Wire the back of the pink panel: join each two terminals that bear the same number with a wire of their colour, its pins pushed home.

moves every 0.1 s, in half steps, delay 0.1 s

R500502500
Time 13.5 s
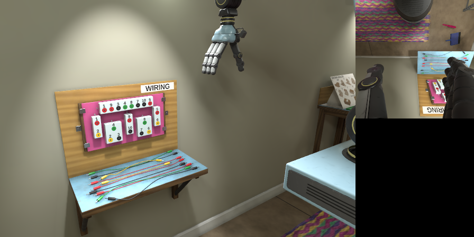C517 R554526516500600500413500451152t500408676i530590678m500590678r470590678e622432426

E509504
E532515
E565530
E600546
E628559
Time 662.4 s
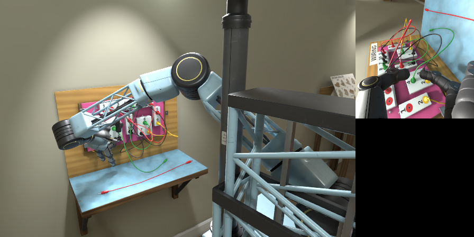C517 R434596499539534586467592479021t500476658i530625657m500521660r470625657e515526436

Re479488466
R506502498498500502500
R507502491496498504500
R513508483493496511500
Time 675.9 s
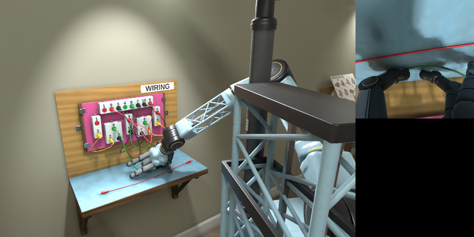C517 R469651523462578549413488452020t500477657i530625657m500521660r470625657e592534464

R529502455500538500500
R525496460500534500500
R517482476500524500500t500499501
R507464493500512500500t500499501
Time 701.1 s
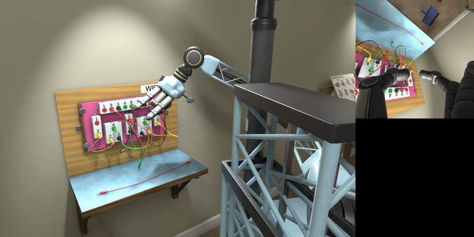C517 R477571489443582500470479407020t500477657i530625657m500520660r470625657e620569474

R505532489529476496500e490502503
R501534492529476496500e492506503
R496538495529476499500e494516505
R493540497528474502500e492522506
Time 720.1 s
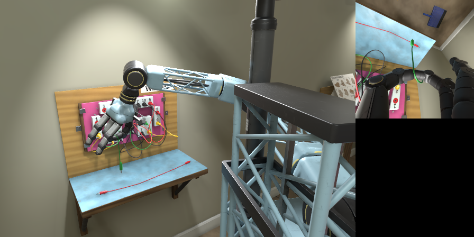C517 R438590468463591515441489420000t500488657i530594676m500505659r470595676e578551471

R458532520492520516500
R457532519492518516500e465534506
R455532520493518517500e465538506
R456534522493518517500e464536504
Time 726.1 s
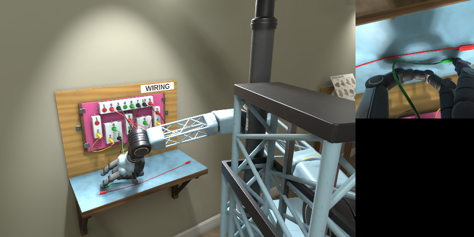C517 R439648494465582546409481464000t500488657i530600673m500505659r470595676e579573477

hold
Rt500513492i500492504m500481486r500496501
Rt500510494i500494503m500485489r500494503
R501504502t500504495i500498501m500493492r500501499
R502502503t500490499i500506497m500510498r500519490
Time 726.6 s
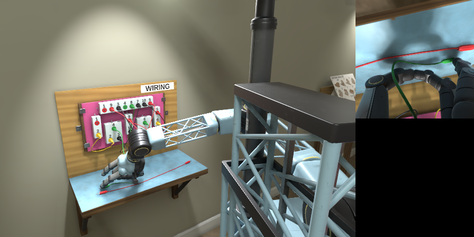C517 R439648494465582546409481464000t500488657i530600673m500505659r470592678e579573477

R502498503t500479501i500515491m500524501r500530482
R504494505t500478503i500522485m500526503r500523486
R504490505502500499500i500519486m500519503r500515488
R505488506t500493501i500511491m500508501r500508493
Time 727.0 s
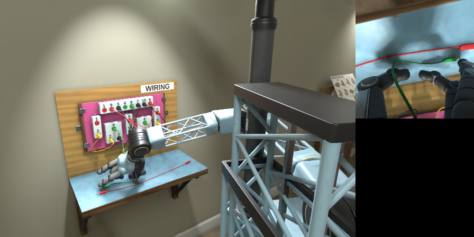C517 R439647495466582546408482464027t500473657i530614665m500524660r470617664e579572477

R504488505t500498500m500502500
R502488506i500501499m500499500
R504488505t500501500
R505488504e489500498
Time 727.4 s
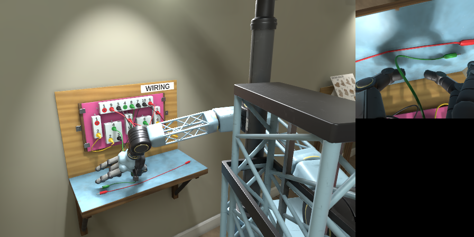C517 R440645496466582547408483464042t500466658i530625657m500532660r470624657e579571477

R507488500e489500498
R508488497e489500498
R509486491t500501500m500499500
R512488486
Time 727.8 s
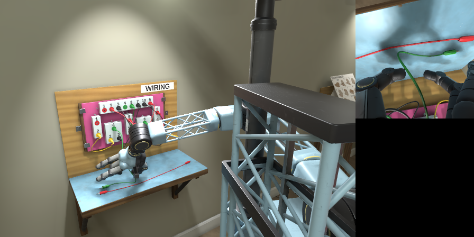C517 R441642496466582547408483464040t500467658i530625657m500531660r470624657e580570477

R516486478
R521482470
R523480466e500486497
R522480465500498500500e498486497
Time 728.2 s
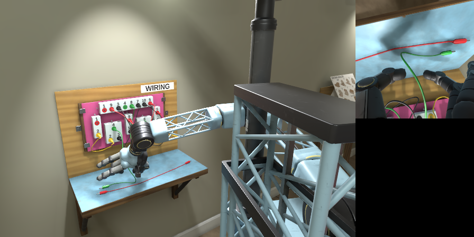C517 R443639492466582547408483464038t500468658i530625657m500530660r470624657e583567476

R516484464500492500500e499492498
R508488463500486500500e499494498
R498494462499476498500e497500500
R486498463500466497500e496504501
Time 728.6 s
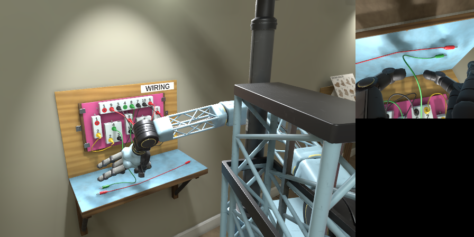C517 R446635485463581545410482459038t500468658i530625657m500530660r470624657e586564476

R480498462502462499500e494508502
R480502462500462500500e495514504
R482500464500462500500e492516503
R481502467500464500500e491518504
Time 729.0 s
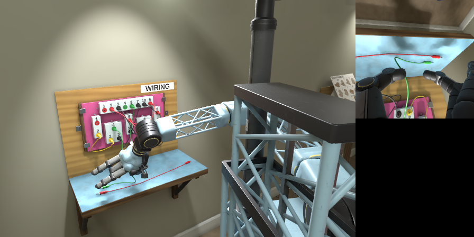C517 R442635477454582535423484438038t500468658i530625657m500530660r470624657e589565476

R486502473500472500500
R490500483500480500500
R496500491
R500500497498496501500
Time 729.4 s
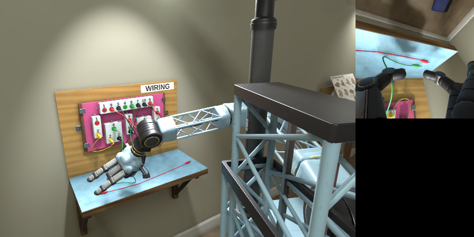C517 R439635471449582526437485424038t500468658i530625657m500530660r470624657e589567477

hold
hold
hold
R497502500500496500500t500501500m500499500
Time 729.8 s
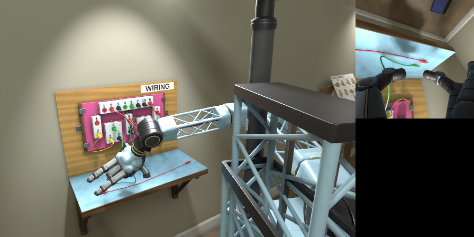C517 R439635471448582524439484423038t500468658i530625657m500530660r470624657e590568477

R494504502500492500500t500504500m500495500
R485508503500484500500t500505500
R479510505500476500500m500495500e478524504
R471514508500470500500t500504500m500496500e472536505
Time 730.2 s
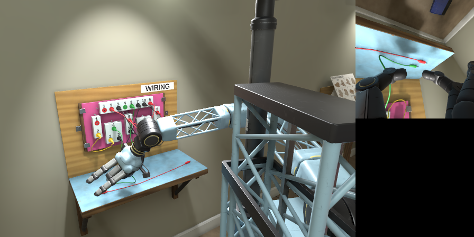C517 R437635471447582521443484419032t500470658i530625657m500526660r470624657e589569477

R468514511501466502500e469538505
R467514512501462502500t500499500e466540505
R467516512500462500500t500502498i500497503m500494497r500497502e464546504
R470516519500462500500t500500499i500500501m500500499r500501500e461552504
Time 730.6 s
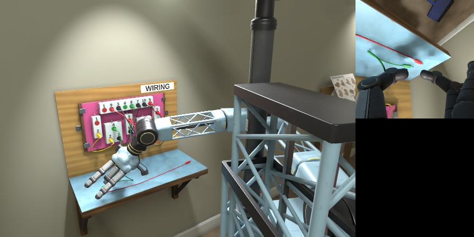C517 R430638472443582509464485408026t500473658i530625657m500523660r470624657e587576478

R474518526498462501500t500501499m500498499r500501500
R482518533498462501500t500501501i500501499m500503502
R484516536501464502500
R488514535501468502500m500502501
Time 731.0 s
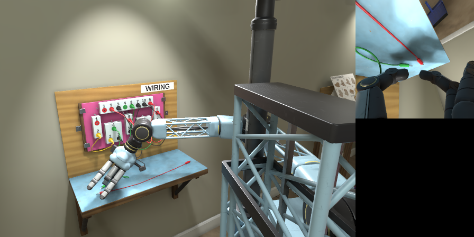C517 R424642477443582492490484402023t500474657i530624658m500521659r470625657e582586479

R491514531500472500500i500503497r500502498e456542497
R492510520500480500500
R497508512500488500500
hold
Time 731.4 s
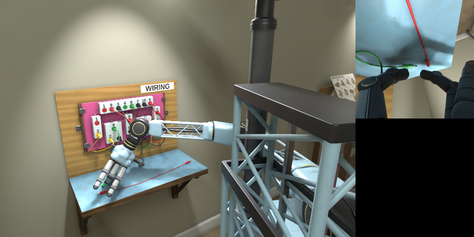C517 R422644483446582481510483402024t500475658i530622659m500523660r470623659e576594479

hold
hold
hold
R500500500
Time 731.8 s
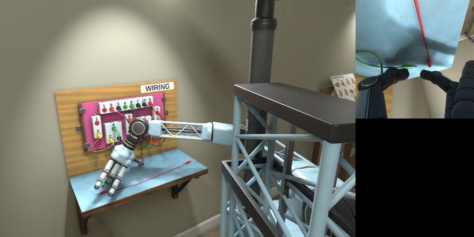C517 R422644484446582480512484402024t500475658i530622659m500523660r470623659e575595479

hold
hold
R503500500500502500500
R504500499501506502500
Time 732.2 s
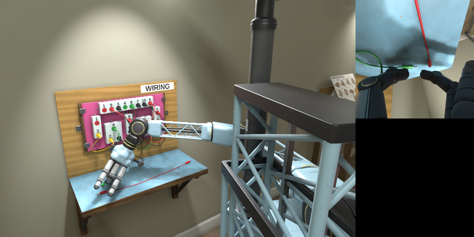C517 R422644484446582480512484402024t500475658i530622659m500523660r470623659e575595479

R504500499501512502500
R507500500500518500500
R508502501500526500500
R512502499500532500500e503472500
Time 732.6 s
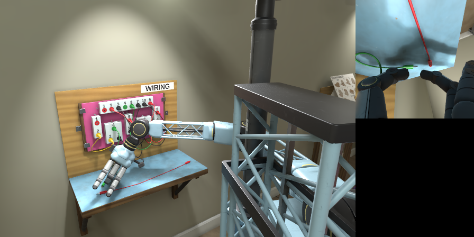C517 R422644484444582485504484401024t500475658i530622659m500523660r470623659e577592479

R512500499500536500500e504468499
R509500499500538500500e500458497
R510500500500538500500e495458496
R510500500500538500500e487456495
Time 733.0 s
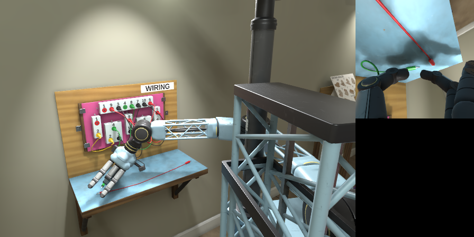C517 R424645484442582498480484403024t500475658i530622659m500523660r470623659e581586479

R508500501500540500500e481460494
R507500503500540500500
R507500503500538500500
R507500503500538500500e467470492
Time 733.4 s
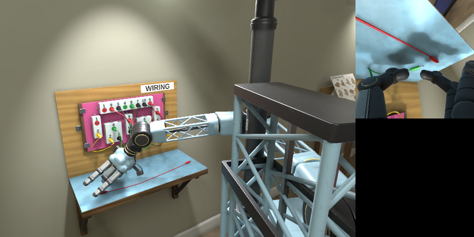C517 R425644485444582514454484413024t500475658i530622659m500523660r470623659e581577478

R507498503500540500500
R505498504500540500500e456478490
R505496504502540499500
R504496505502538499500e447486489
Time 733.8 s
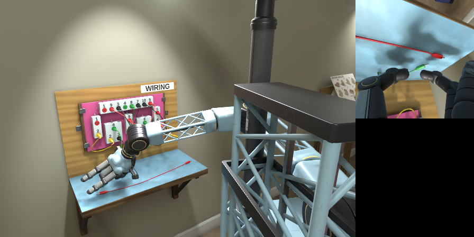C517 R426644486450582529432484429024t500475658i530622659m500523660r470623659e577571477

R504496505500538500500
R503498508500540500500
R503496508500538500500e441490486
R501496504500536500500e442500488
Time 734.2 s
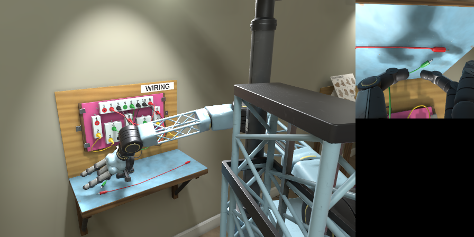C517 R427643488460582541415484450024t500475658i530622659m500523660r470623659e570567475

R502498506500532500500
R501498504502526499500
R501498502502518499500
R501500502500512500500
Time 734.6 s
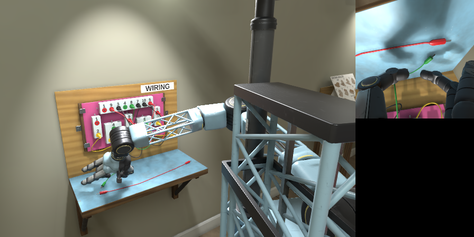C517 R427642489470582549406484470024t500475658i530622659m500523660r470623659e563566473

R501502502500508500500
hold
hold
hold
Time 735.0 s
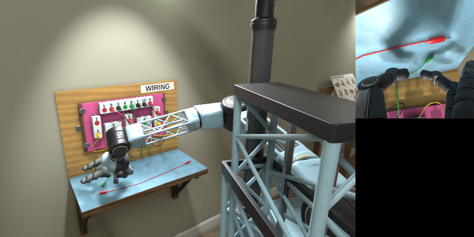C517 R427642489474582551404484476024t500475658i530622659m500523660r470623659e560566472

Re487514499
R502500499e487528502
Re489540505
Re486542505
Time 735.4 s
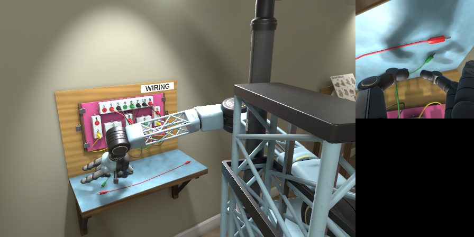C517 R427642489474582551404484476024t500475658i530622659m500523660r470623659e560568473

Re485540503
R500502500e484538502
R492504499e476528498
R478506496e461516491
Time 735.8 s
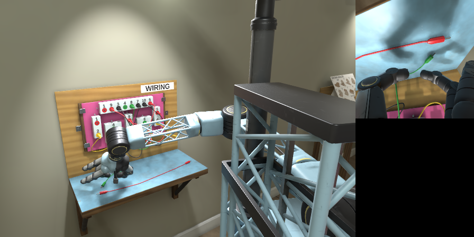C517 R427643489474582551404484476024t500475658i530622659m500523660r470623659e561575474

R461512494e442516485
R451518493e434516481
R454522494e437520481
R467524495
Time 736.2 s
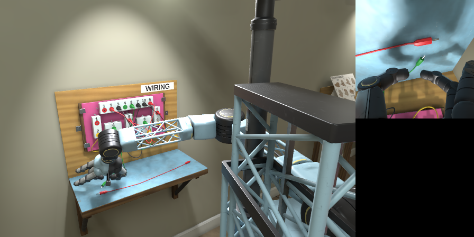C517 R418645488474582551404485476024t500475658i530622659m500523660r470623659e554578473

R483524497
R494522499
R500518497
R502512499
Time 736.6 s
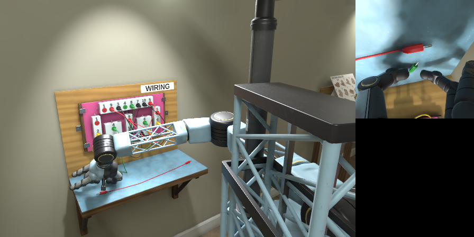C517 R415650488474582551404485476024t500475658i530622659m500523660r470623659e549581471

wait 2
Rt500501500i500502498r500502498
Rt500504500m500496500
Rt500505500m500495500
Rm500495500
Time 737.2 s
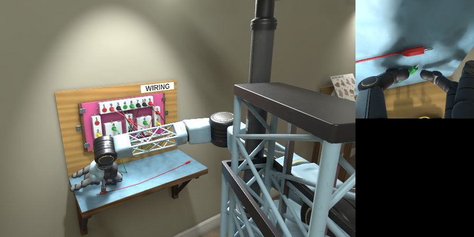C517 R415651488474582551404484476023t500476658i530622660m500522660r470622659e548581471

Rt500504500m500495500
Rt500503500m500495500
Rt500503500m500495500
Rt500504500m500495500
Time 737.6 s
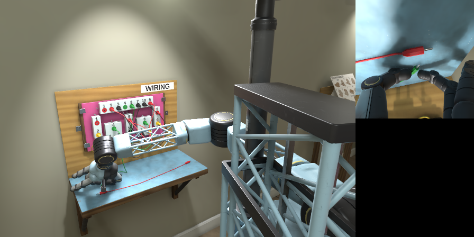C517 R415651488474582551404484476012t500481658i530621660m500516660r470622659e548581471

Rt500504500m500495500
Rt500501500m500498500
Rt500504496i500501499m500492495r500500499
Rt500509493i500498502m500485489r500497503
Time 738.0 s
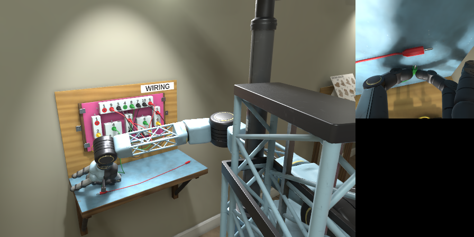C517 R415651488474582551404484476005t500483659i530621660m500512661r470622659e549581471

Rt500512491i500494505m500480486r500494505
Rt500513492i500492506r500493505
Rt500515491i500491506m500479487r500492506
Rt500516490i500493505m500478486r500492505
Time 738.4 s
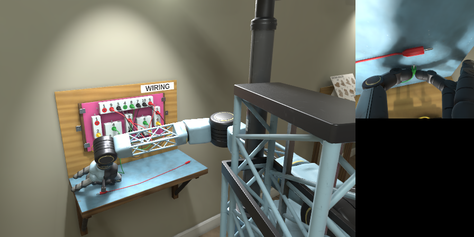C517 R415651488474582551404484476004t500483658i530616664m500511659r470616665e548581471

Ri500492505r500492505
Ri500492505m500477486r500494504
Rt500517489i500494504m500477485r500493504
R503500500i500494504
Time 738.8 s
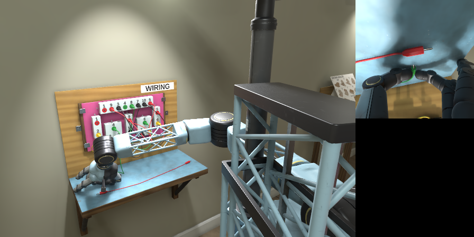C517 R415650488474582551404484476004t500483659i530608670m500510659r470606671e549581471

R503496500t500517488i500495503m500477485r500497502
R504488495i500497502r500497501
R506480488
R514474475e492492496
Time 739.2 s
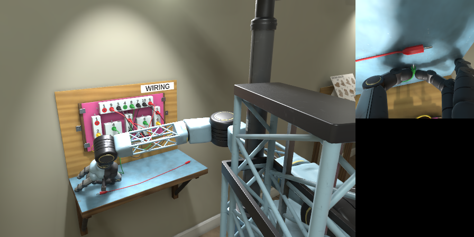C517 R415649488474582551404484476004t500483659i530604673m500510660r470601674e549581471

R524474458r500497501e499492498
R531482443i500501499r500496502e499490498
R533486437e495486496
R531492443e495488496
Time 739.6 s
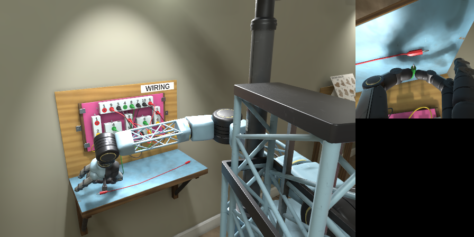C517 R419645480473582551404484476004t500483659i530604673m500510660r470597675e551578472

R524496458i500498501e492492496
R514498475e486498495
R507500490i500496502r500499500
hold
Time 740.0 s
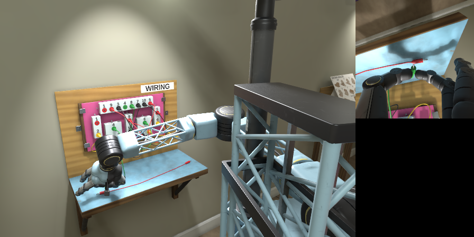C517 R423643471474581552404484476004t500483659i530603673m500510660r470595676e553576472

hold
Ri500497501
R506500501500496500500
R511498505500492500500i500497501m500477486
R521496509500484500500i500496501
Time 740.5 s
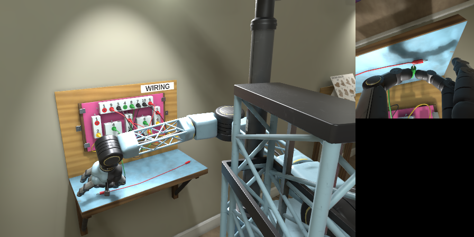C517 R424643470474582551404484475004t500483659i530598675m500510660r470594676e553575472

R529494516502478499500
R537492518503470500500e555500515
R541492520503466500500e566504517
R544494520503462500500e573508516
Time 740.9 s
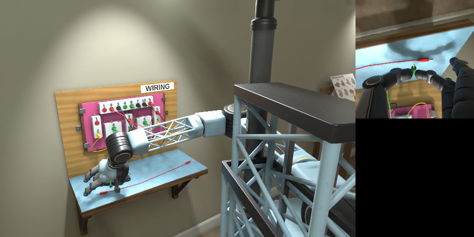C517 R428642473467581548409485461004t500483659i530594676m500510660r470594676e564574475

R540494521503460500500e574508514
R538498519503460500500e569508510
R534500517502460499500e562508507
R532502514503460498500e555508505
